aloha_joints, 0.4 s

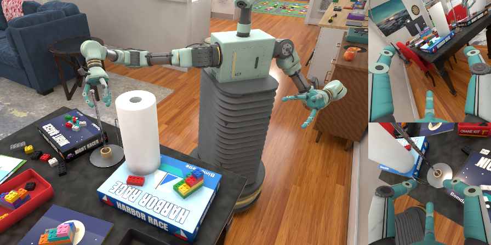R joints 108 125 -76 89 -104 101 -95, 201 -705 205, 70 5 -71, -61 -48 -63, 62, tips 0 -39 147, 34 19 147, -34 20 146. L joints 15 34 -1 129 -101 72 -141, 415 105 176, 30 -95 -7, -95 -30 4, 142, tips 0 82 147, 71 -41 147, -71 -41 147. Torso joints 243. Camera 1182 -601 749, -79 20 -57, 25 97 0
[0.268, 0.589, -0.018, 2.252, -1.766, 1.262, -2.457, 1.00, 0.000, 0.082, 0.147, 0.071, -0.041, 0.147, -0.071, -0.041, 0.147, 1.886, 2.175, -1.325, 1.555, -1.817, 1.764, -1.659, 0.44, 0.000, -0.039, 0.147, 0.034, 0.019, 0.147, -0.034, 0.020, 0.146, 0.243]

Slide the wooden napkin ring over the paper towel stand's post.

done
